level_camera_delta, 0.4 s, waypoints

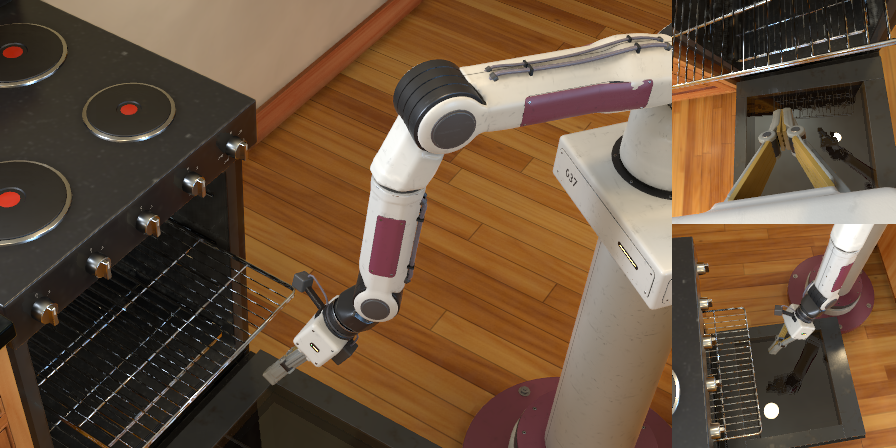R -58 1462 1143, -57 82 7, 43 22 88, 0. Camera 1750, 2 70 71, 100 -3 0

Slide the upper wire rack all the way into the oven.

R470513520501499504501
